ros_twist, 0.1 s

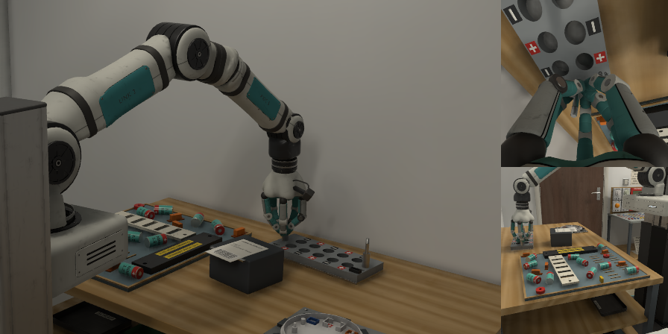R 748 -134 55, 6 -1 -100, -7 100 -2, 0, tips 0 -9 144, 10 -4 145, 2 2 144, -5 10 145, -24 -4 150. Base. Camera -781 -792 644, 87 43 -26, 45 -89 4

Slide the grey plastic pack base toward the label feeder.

twist: {linear: {x: 0.000, y: 0.000, z: 0.000}, angular: {x: 0.00, y: 0.00, z: 0.00}}
gripper: {position: 0.003}
thumb: {thumb_x: 0.000, thumb_y: 0.000, thumb_z: 0.000}
index: {index_x: 0.000, index_y: 0.000, index_z: 0.000}
middle: {middle_x: 0.000, middle_y: 0.000, middle_z: 0.000}
ring: {ring_x: 0.000, ring_y: 0.000, ring_z: 0.000}
little: {little_x: 0.000, little_y: 0.000, little_z: 0.000}
cmd_vel: {linear: {x: 0.000, y: 0.000}, angular: {z: 0.00}}
